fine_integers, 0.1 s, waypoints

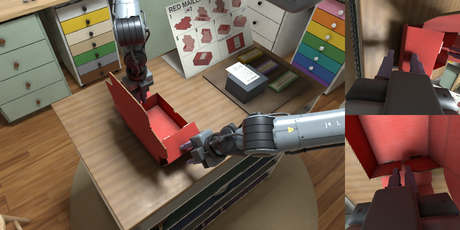R 492 -111 74, 1 0 -100, 100 2 1, 14. L 492 172 85, 21 -55 -81, -4 -83 56, 38. Base. Camera 780 481 787, -37 -51 -78, -81 59 0
49198,-11121,7436,21985,22384,58,1356,49238,17167,8463,25337,301,2814,3774,0,0,0

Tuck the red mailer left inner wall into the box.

48844,-11234,6769,22044,22306,-23,1676,49104,14916,8258,25365,266,2743,3775,-2,6,1
